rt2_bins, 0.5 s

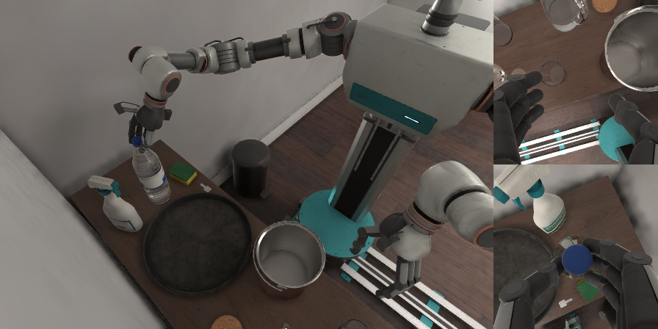R 707 -496 285, 43 -21 -88, -35 -94 5, 23, tips 0 -20 145, 23 17 147, 0 21 147, -23 17 146. L 587 194 300, 40 -6 -92, -38 -92 -10, 79, tips 0 50 145, 23 -47 147, 0 -47 147, -23 -47 147. Camera 919 134 895, -47 -43 -77, -68 73 0

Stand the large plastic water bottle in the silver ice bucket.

0 128 128 129 128 128 128 246 128 153 116 128 111 122 128 110 121 128 112 123 128 128 128 128 128 128 94 128 128 128 128 128 128 128 128 128 128 128 128
